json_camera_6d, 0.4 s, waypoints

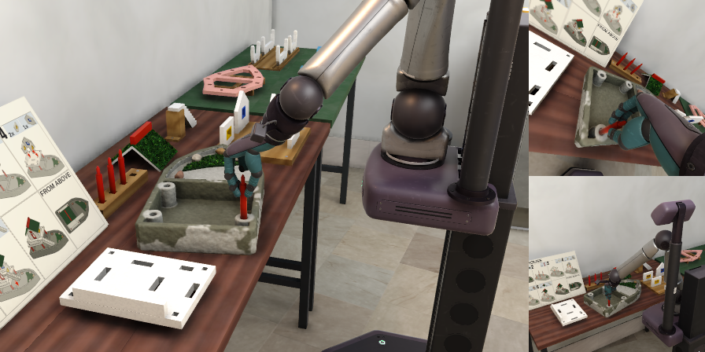R -41 28 1129, -1 90 44, -86 -23 45, 5, tips 16 36 124, 24 56 125, 6 56 124, -10 43 56, -22 42 51. Camera 635, 1 -90 -43
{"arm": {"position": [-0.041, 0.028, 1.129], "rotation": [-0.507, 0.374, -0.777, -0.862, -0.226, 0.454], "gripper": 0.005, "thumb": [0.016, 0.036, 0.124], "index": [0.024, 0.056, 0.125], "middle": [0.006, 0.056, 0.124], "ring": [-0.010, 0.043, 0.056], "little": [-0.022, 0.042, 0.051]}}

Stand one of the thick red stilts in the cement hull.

{"arm": {"position": [-0.040, 0.034, 1.133], "rotation": [-0.504, 0.367, -0.782, -0.864, -0.225, 0.451], "gripper": 0.000, "thumb": [0.015, 0.046, 0.121], "index": [0.023, 0.053, 0.125], "middle": [0.005, 0.050, 0.121], "ring": [-0.010, 0.043, 0.056], "little": [-0.021, 0.042, 0.051]}}
